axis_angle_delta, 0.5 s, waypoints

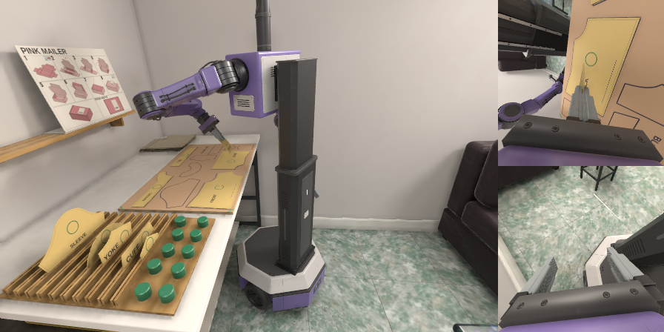R -79 -293 466, -65 14 -75, -1 98 19, 94. L 269 102 918, -51 -29 -81, 70 41 -59, 1. Base. Camera -599 924 1286, 59 -70 -41, -78 -62 -7

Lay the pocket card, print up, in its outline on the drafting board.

right position: 0.1 -0.1 0.0
left position: 1.3 -14.7 -1.0; rotation: -0.56 0.82 0.08 7.2; gripper: 0.0
base: 0.0 0.0 0.0
